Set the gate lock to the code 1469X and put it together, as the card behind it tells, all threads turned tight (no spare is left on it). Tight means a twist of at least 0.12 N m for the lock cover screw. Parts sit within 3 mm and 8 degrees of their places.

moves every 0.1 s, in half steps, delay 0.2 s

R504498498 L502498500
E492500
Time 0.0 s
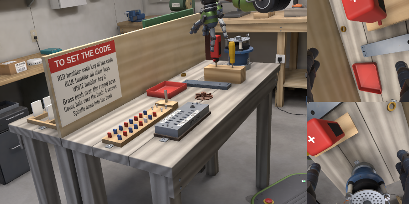C519 R573561666500600500448500585126t500425646i512574647m488574647e636482640 L552561633475588541546548425126t500575645i512426647m488426647e602515550

E470500
E439500
E405500
E377500
E356500
L504498498 E346500
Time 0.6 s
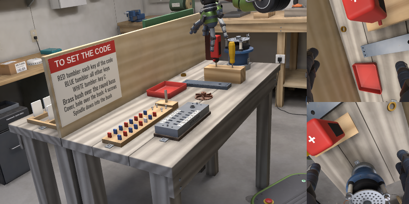C519 R573561666500600500448500585126t500425646i512574647m488574647e636482640 L551561633475588541546548425126t500575645i512426647m488426647e602515550

E348500
E362500
E387500
E420500
hold
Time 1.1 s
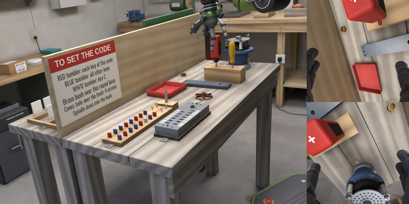C519 R573561666500600500448500585126t500425646i512574647m488574647e636482640 L552561633475588541546548425126t500575645i512426647m488426647e602515550

hold
hold
hold
hold
hold
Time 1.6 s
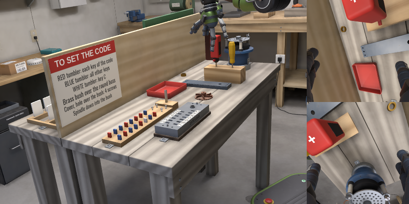C519 R573561666500600500448500585126t500425646i512574647m488574647e636482640 L552561633475588541546548425126t500575645i512426647m488426647e602515550

hold
R492494523504490507500t500506500i500494500m500494500 L508510479500512508500
R481488549508478515500t500512500i500488500m500488500 L511524458500528516500
R467478591516460525500t500511500i500489500m500489500 L525538424497552528500
R463472621523442529500t500511499i500490499m500490499 L539540403490570537500
R476464643531426529500t500511499i500490499m500490499 L560524394483588539500
R501462649539416525500t500511500i500489500m500489500 L577502400476598537500
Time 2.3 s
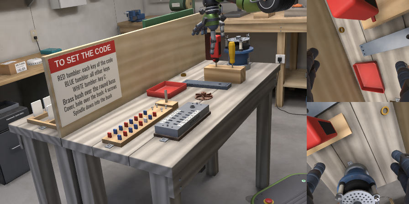C519 R568559677490599506435489575106t500438646i512561647m488561647e633476644 L554566624474585546523551417126t500575645i512426647m488426647e609515539

R543466634542412513500t500512500i500488500m500488500 L587478422472602534500
R585472614543416503500t500513500i500487500m500487500 L591464446473600532500
R627478584539422492500t500512500i500488500m500488500 L594458467477600533500
R660486560536428483500t500512500i500488500m500488500 L595458484480604534500
R681496534531436477500t500512500i500488500m500488500 L591458500482608537500
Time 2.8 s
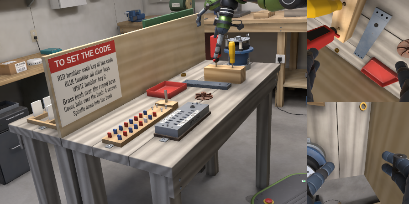C519 R572553701474595518410469530073t500455645i512545647m488545647e643485645 L568564610484587546462538415126t500575645i512426647m488426647e614510517

R693504515526442474500t500508499i500494499m500494499 L585460515481610538500
R695506499522448473500t500501500i500499500m500499500 L571464527481604538500
R696506488518452472500t500505500i500496500m500496500 L559470536481598538500
R694500480516454471500t500521494i500484497m500484497 L543478539483582533500
R694492473514456471500t500502500i500497500m500497500 L530484535486564527500
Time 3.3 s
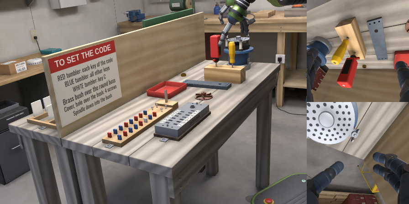C519 R610553707479594525403483482050t500466645i512534646m488534646e668506632 L585556612494591542407510466126t500575645i512426647m488426647e603507509

R690482472508456469500 L518490524491542518500
R689472476502456469500
R687464490491454471500
R687460507483452473500
R679460521476450475500
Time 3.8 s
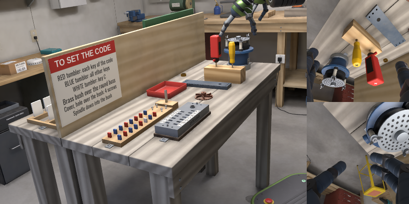C519 R643551703488596525410500456043t500469645i512530646m488530646e690514615 L589554617494593537400496494126t500575645i512426647m488426647e600508511

R670464531471452478500
R646468533472458482500
R616474531475466485500
R577482521484476491500
L501498498
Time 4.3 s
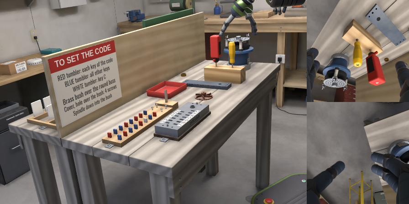C519 R677544707497600504430501429044t500469645i512530646m488530646e695514615 L589554617494593537400496495126t500575645i512426647m488426647e600508511

R518496501497494497500
hold
R501498498
hold
hold
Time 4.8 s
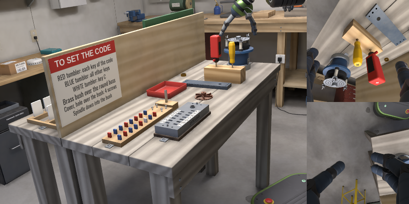C519 R683543708500600500434500425044t500469645i512530646m488530646e695514617 L589554617494593537400496495126t500575645i512426647m488426647e600508511

hold
hold
R501498496 L501498496
hold
hold
R501498496
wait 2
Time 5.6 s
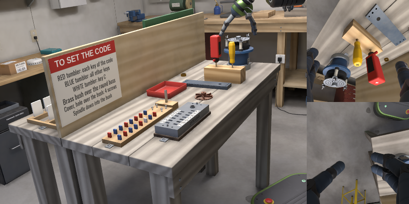C519 R682542708500600500434500425044t500469645i512530646m488530646e695514617 L589554617494593537400496495126t500575645i512426647m488426647e600508511

B500501501
B501505507
B502512518
L499500496 B503520531
B504528542
B505535552
B506541561
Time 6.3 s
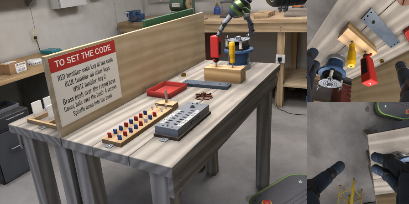C519 R669543708499600500439500421044t500469645i512530646m488530646e683514616 L581553610491593537401495488126t500575645i512426647m488426647e597508503

B506546568
B505550574
B505553578
B506554581
B506554582
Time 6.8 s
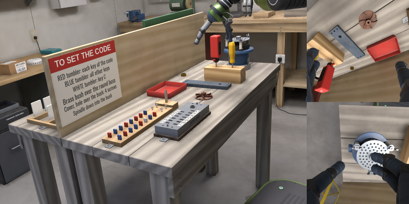C519 R605543691500600500462500408044t500469645i512530646m488530646e647514608 L547554574482593533407496463126t500575645i512426647m488426647e591508477

B505553581
B505552577
B506549572
B506544566
B505538559
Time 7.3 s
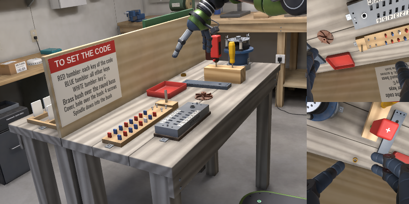C519 R551542660500600500487500401044t500469645i512530646m488530646e609514588 L524554532474593528420496440126t500575645i512426647m488426647e593508447

B504532549
B504526539
B503518527
B502510515
hold
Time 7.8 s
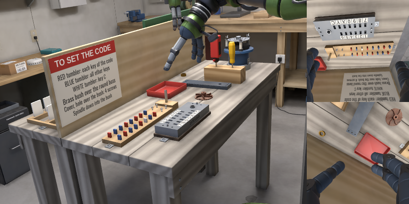C519 R517542628500600500506500400044t500469645i512530646m488530646e591514572 L516554497470592523433496426126t500575645i512426647m488426647e598508430

hold
hold
hold
hold
hold
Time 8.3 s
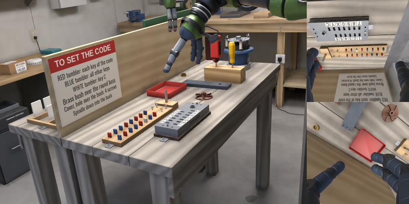C519 R516543628500600500507500400044t500469645i512530646m488530646e590514572 L516554497469593522434496425126t500575645i512426647m488426647e598508430

hold
hold
hold
hold
R503502501 L503502501
